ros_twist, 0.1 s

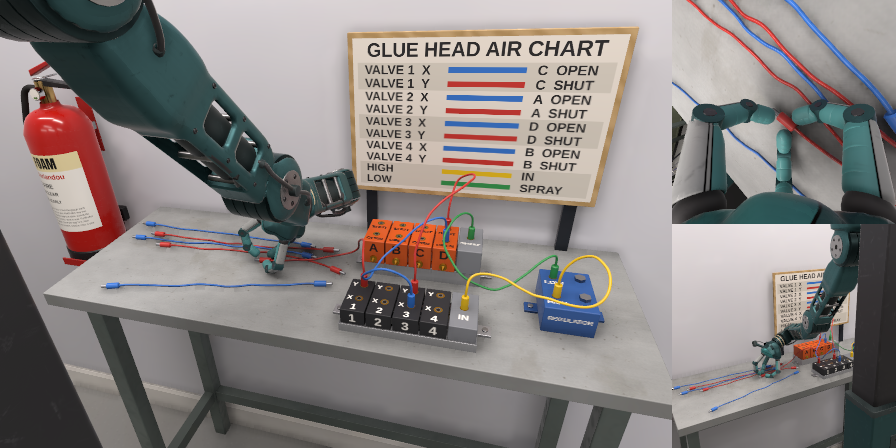R 497 142 6, -10 47 -88, 20 -85 -48, 23, tips 0 -20 137, 17 10 136, -18 10 137. Base. Camera -190 -326 534, 80 35 -48, 37 -93 -5

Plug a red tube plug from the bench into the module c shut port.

twist: {linear: {x: 0.000, y: 0.000, z: -0.021}, angular: {x: 0.00, y: 0.00, z: 0.00}}
gripper: {position: 0.010}
thumb: {thumb_x: 0.000, thumb_y: 0.039, thumb_z: -0.012}
index: {index_x: -0.048, index_y: -0.035, index_z: -0.029}
middle: {middle_x: 0.050, middle_y: -0.026, middle_z: -0.028}
cmd_vel: {linear: {x: 0.000, y: 0.000}, angular: {z: 0.00}}
